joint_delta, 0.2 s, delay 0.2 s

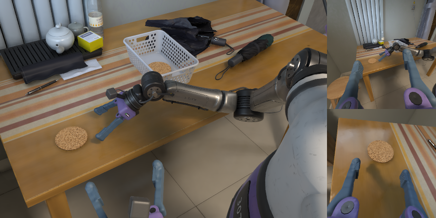R joints 14 34 -11 104 -138 56 -6, 584 -294 798, 73 30 -61, 39 -92 0, 100. L joints 14 19 -7 143 -111 66 -1, 384 72 1059, 43 -90 -7, -87 -43 22, 100. Torso joints 170. Camera 278 376 1506, 12 -74 -67, -98 -20 5

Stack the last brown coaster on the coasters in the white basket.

R600446445399466524503500
